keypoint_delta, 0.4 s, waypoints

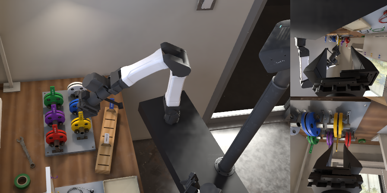R -101 1222 870, -64 77 -7, 12 1 -99, 32. L 280 1233 543, -68 43 59, -58 18 -79, 75. Camera 1384, 10 77 63, 99 -13 0

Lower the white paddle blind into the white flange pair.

R559489443494489521479488521 L500500500
